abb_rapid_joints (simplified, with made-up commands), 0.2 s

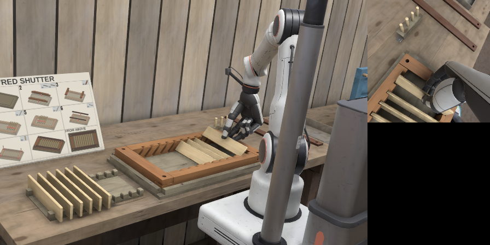R joints 36 13 110 -14 65 36, 485 -229 86, 5 63 -78, 0 -78 -63, 4, tips 22 53 176, 34 78 178, 9 78 178, -14 61 80, -31 59 72. Torso joints 465. Base. Camera -679 1062 725, 70 -63 -33, -64 -76 11
MoveAbsJ [36.0,13.5,110.4,-14.4,64.9,36.1], v10, fine, tool0;
g_MoveTo 3.7;
Set_thumb [22.1,53.1,176.4];
Set_index [33.9,78.2,177.8];
Set_middle [8.6,78.0,178.0];
Set_ring [-14.0,61.3,79.5];
Set_little [-31.1,59.4,72.2];
Set_torso [464.7];
Set_base [0.0,0.0,0.0];

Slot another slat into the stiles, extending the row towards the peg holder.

MoveAbsJ [34.0,13.4,111.0,-17.1,64.1,39.2], v60, fine, tool0;
g_MoveTo 0.0;
Set_thumb [22.6,61.4,173.1];
Set_index [32.9,73.4,176.1];
Set_middle [8.9,74.0,176.2];
Set_ring [-14.1,61.6,79.2];
Set_little [-30.6,59.4,72.2];
Set_base [0.0,0.1,0.0];
